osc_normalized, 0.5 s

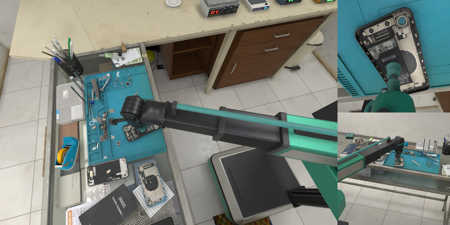R 707 -337 8, -2 0 -100, 5 -100 0, 40. Camera 669 -93 650, -12 -41 -90, -97 26 1

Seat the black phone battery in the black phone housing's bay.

[-0.011, -0.002, 0.020, 0.000, 0.000, 0.000, 1.00]
